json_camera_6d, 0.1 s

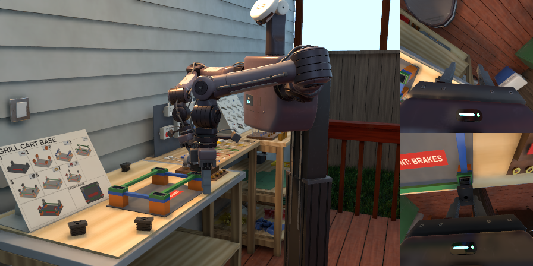R -11 116 1759, 32 95 2, 44 -17 88, 31. L 18 156 1215, 0 98 18, 8 18 -98, 52. Base. Camera 564, 0 -98 -18
{"right": {"position": [-0.011, 0.116, 1.759], "rotation": [-0.841, 0.271, 0.468, 0.437, -0.169, 0.883], "gripper": 0.031}, "left": {"position": [0.018, 0.156, 1.215], "rotation": [0.997, -0.016, 0.076, 0.077, 0.177, -0.981], "gripper": 0.052}, "base": [0.000, 0.000, 0.000]}

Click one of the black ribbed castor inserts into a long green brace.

{"right": {"position": [-0.009, 0.120, 1.759], "rotation": [-0.843, 0.276, 0.461, 0.431, -0.164, 0.887], "gripper": 0.023}, "left": {"position": [0.018, 0.156, 1.215], "rotation": [0.997, -0.016, 0.076, 0.077, 0.176, -0.981], "gripper": 0.052}, "base": [0.000, 0.000, 0.000]}
